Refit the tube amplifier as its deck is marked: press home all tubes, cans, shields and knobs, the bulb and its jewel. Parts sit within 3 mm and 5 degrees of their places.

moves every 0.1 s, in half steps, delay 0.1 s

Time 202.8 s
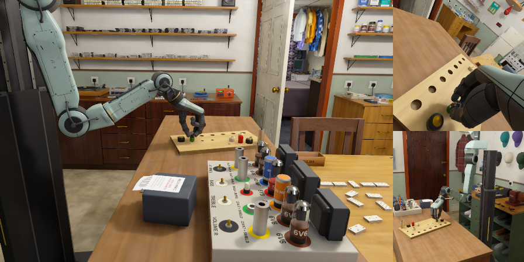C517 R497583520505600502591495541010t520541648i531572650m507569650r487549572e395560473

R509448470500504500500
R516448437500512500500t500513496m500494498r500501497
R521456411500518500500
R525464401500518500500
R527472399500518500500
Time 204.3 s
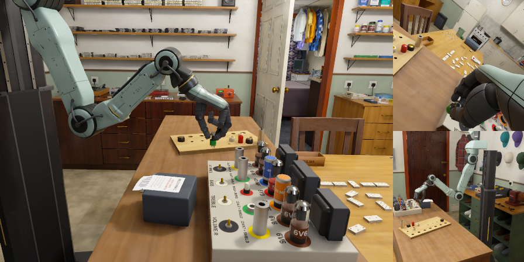C517 R515562447505600501600495502010t520541648i531572650m508569650r487551568e413556460

R525496397498516500500
R527496397498516498500
R527498397498516498500
R527500397498516500500
R527502395498516500500
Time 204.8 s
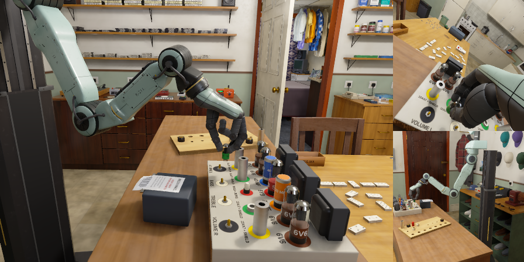C517 R522562418505600500599495487010t520541648i531572650m508569650r487551568e421551450

R527504395500516498500
R527506397500516498500
R527508399498518500500
R525512401496520500500
R521518415498516498500
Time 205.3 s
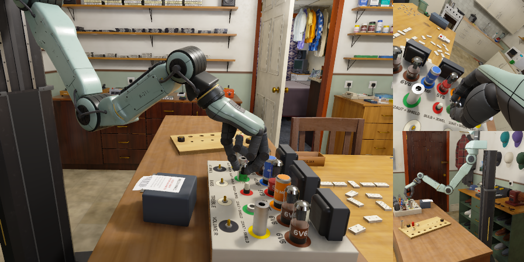C517 R529563389504600499596496471010t520541648i531572650m508569650r487551568e430543437

R516524441498512498500
R509520468
R504510490
R502502500
hold
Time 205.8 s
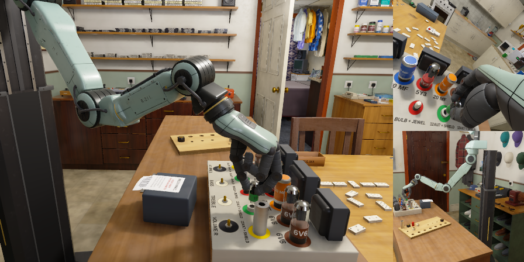C517 R532567378505600498593495465010t520541648i531572650m508569650r487551568e433539431

hold
hold
hold
R502500502
hold
R500500502
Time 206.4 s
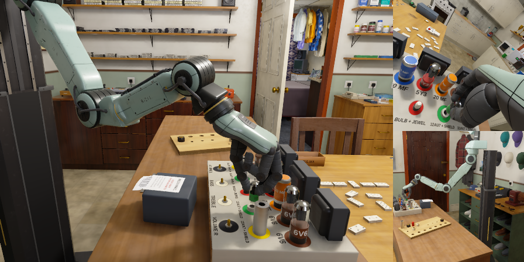C517 R533568378505600498593495465010t520541648i531572650m508569650r487551568e433539432

hold
hold
R498504500
R496510500
R496514500
R498516500
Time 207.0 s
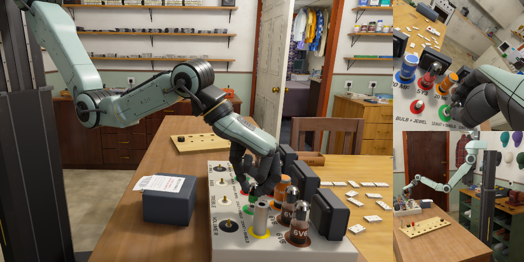C517 R532569378505600498593495465010t520541648i531572650m508569650r487551568e432539432

R500514500
R502508500
hold
hold
R500508500t500520493i498489496m500490495
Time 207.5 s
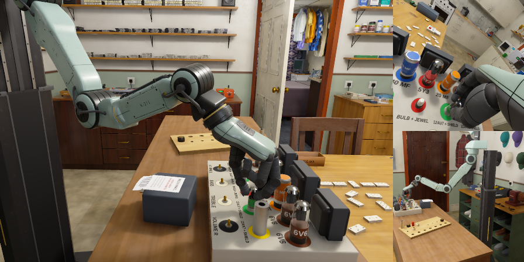C517 R532571378505600498593495465010t520541648i531572650m508569650r487551568e432540432

R500516500t501527489i497486494m500487493
R500524500t502528489i497486495r499501500
R500530500t502528489i497486495m499487494
R500530502
Rt503529489m499486494
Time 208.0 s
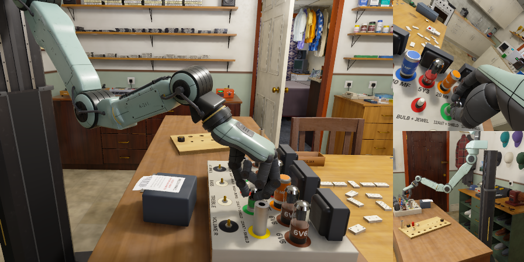C517 R532572378506600497593493465009t519542648i531571649m508569649r486552568e432540433

R500520498
R500512498
R502508500
R500506500
hold
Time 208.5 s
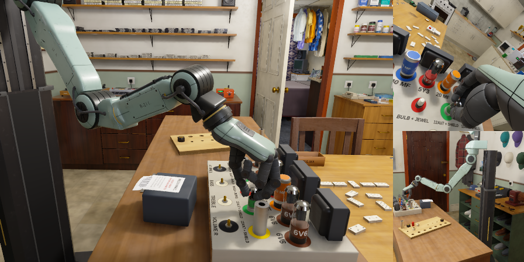C517 R532572378505600498593494465009t519542648i531571649m508569650r486552568e432540433

hold
R500504500t502522492i498489496m499489495
R500500500t501508498i499496499m500496499
R500498500t500499500i500501500m500501500
R500492500
R500470500i500501500
R502446506t500500499m500500499
R509438538t500498500i500502500m500503500
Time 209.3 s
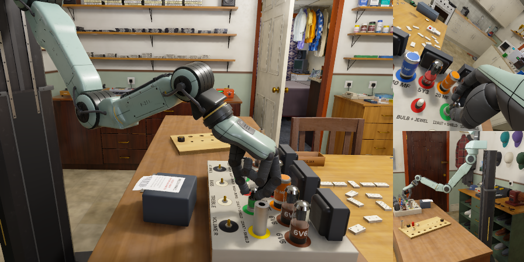C517 R532569378505600498593495465013t519540648i531573650m508571650r486552568e432540432

R520444573t500493500i500507500m500509500r500498505
R527460595500498500500t500490501i500510500m500511500r500499506
R529476601m500509500r500499506
R529486603500496502500t500495500i500503500r501499506
R530490605t500498500r501498505
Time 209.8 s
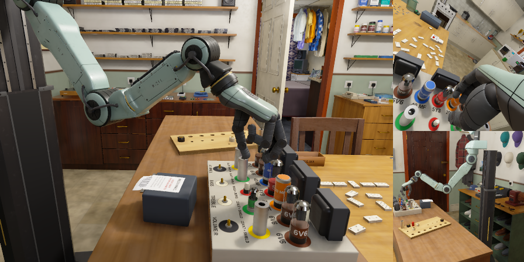C517 R537556397505600498594494465032t519531649i531582650m508581650r486550574e436540439

R528494605502498500500r500499504
R530498605502498500500
R530498605
R530500605500498500500
R530502607500496500500
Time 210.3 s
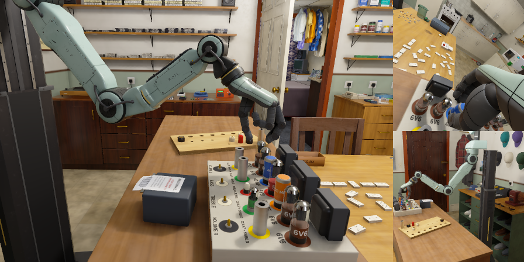C517 R546554426505600498594495467035t519529649i531583650m508583650r486549579e440541452

R530504607
R530504605
R528506605502498500500
R528508605502496500500
R529510603
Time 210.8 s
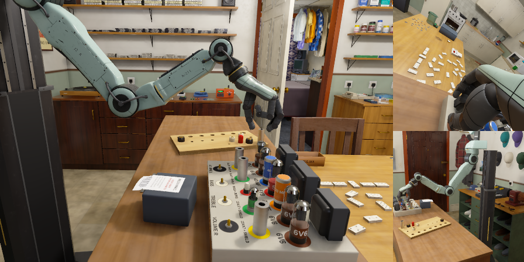C517 R554556456504600498595495469035t519529649i531583650m508583650r486549579e444539465

R529510603500498498500
R527510603500498498500
R527512603
R527514603500498500500
R529516603500496500500
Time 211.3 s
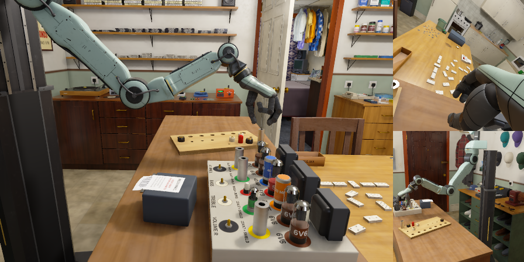C517 R562559485505600498596495471035t519529649i531583650m508583650r486549579e449534478

R529518603
R527522601502498498500
R525526595502498498500
R520530573500498498500
R514528550500498498500
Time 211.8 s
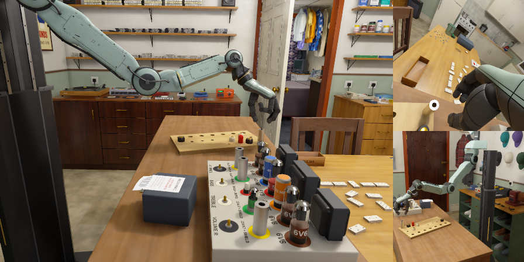C517 R569565513504600498596495473035t519529649i531583650m508583650r486549579e456524492

R507518522
R502506504
hold
hold
hold
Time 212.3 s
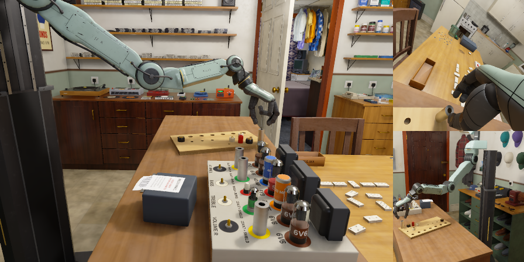C517 R571569520505600498596495474035t519529649i531583650m508583650r486549579e457521495

R498500502
R498512500t500504500i500497500m500496500
R500534498t500505500i500495500m500495500
R500544498t500505500m500495500
R500538500t500504500i500495500m500495500
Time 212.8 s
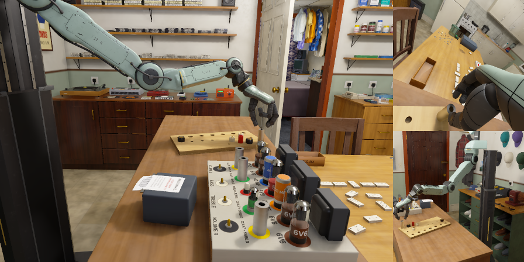C517 R571572520505600498596495474029t519532649i531580650m508580650r486549579e457522495

R500528500t500504500i500495500m500495500
R498514500t500504500i500495500m500495500
R498504500t500499500i499500500m500498500
Rt500505499i499498499m500498499
Rt501511497i499496498m500496498r500500497
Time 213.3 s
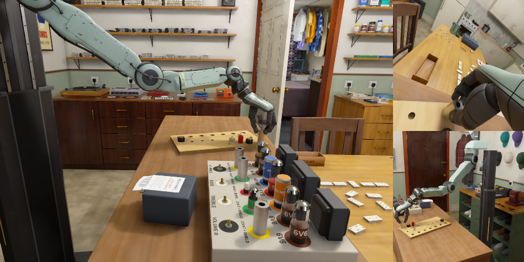C517 R571578520505600498596494474020t519535649i531575650m508574650r486549579e457522495

Rt501513497i500494499
Rt501509497i500496499r500500496
Rt501508498r500500497
Rr500500497
Rr500501497
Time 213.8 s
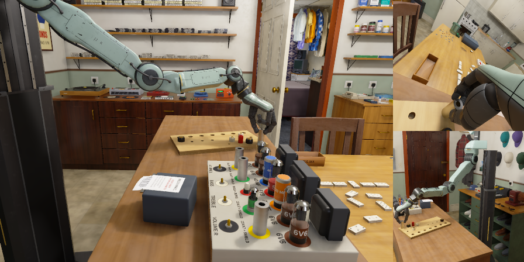C517 R571579520505600498596495474018t519537648i531575650m508574650r486549575e457522495

hold
Rr500501497
hold
Rr500501497
hold
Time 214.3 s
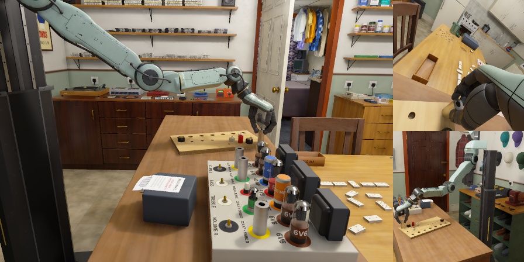C517 R571579520505600498596495474018t519537648i531575650m508574650r486550570e457522495

R498500500
Rr500501498
hold
R500496498
R500476494
